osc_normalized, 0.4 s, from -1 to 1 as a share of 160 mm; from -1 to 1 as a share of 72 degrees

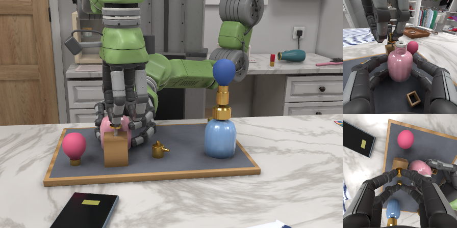R 608 35 96, -1 0 -100, -87 -50 0, 5, tips 18 -12 146, 18 10 146, -18 8 144, -18 -6 144. L 550 4 45, 96 -10 -26, -10 -100 0, 49, tips 19 33 146, 18 -32 146, -18 -32 146, -18 33 146. Base. Camera 1190 195 297, -94 -13 -31, -14 99 1

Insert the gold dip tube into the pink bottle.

[-0.001, 0.000, 0.025, 0.000, 0.000, 0.000, 1.00, 0.000, 0.008, 0.001, 0.000, -0.007, 0.001, 0.000, -0.008, -0.001, 0.000, 0.007, 0.002, 0.000, 0.000, 0.000, 0.000, 0.000, 0.000, 0.45, 0.000, 0.000, 0.000, 0.000, 0.000, 0.000, 0.000, 0.000, 0.000, 0.000, 0.000, 0.006, 0.000, 0.000, 0.000]
